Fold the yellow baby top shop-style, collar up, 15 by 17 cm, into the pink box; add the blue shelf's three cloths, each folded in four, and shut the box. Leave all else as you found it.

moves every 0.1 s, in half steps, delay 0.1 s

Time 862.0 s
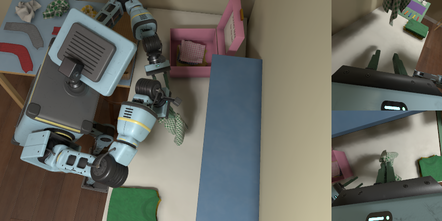C564 R502817394540591495487500401003e448783329 L491854444524558422405500470036e443824556

hold
hold
hold
hold
hold
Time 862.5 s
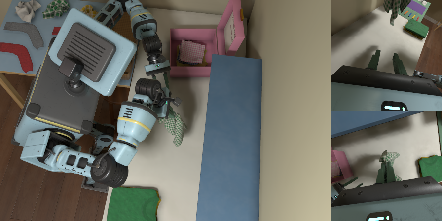C564 R502817394540591495487500401003e448783329 L491854444524558422405500470036e443824556

hold
hold
hold
hold
hold
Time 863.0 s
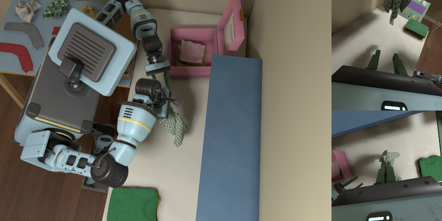C564 R502817394540591495487500401003e448783329 L491854444524558422405500470036e443824556

hold
hold
hold
hold
hold
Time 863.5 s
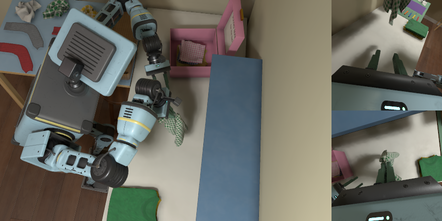C564 R502817394540591495487500401003e448783329 L491854444524558422405500470036e443824556

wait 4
R501492504 L500498490486500502500
R501482506 L503496479474500504500
R502474510 L508496472470500505500
R502470512 L510494470470500505500
R502466512 L511494468470500505500
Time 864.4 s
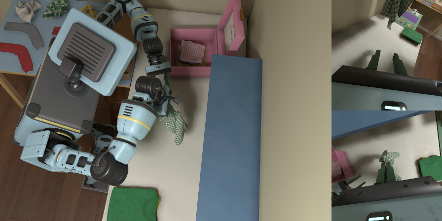C564 R502813395540591495487500401003e448781331 L492853440523544413405492471036e444827555

R500464512 L511494466470500505500
R500462514 L510496462470500505500
R502460512 L512494462470500503500
R502460514 L512494462470500503500
R502460514e492478528 L512494462470500505500
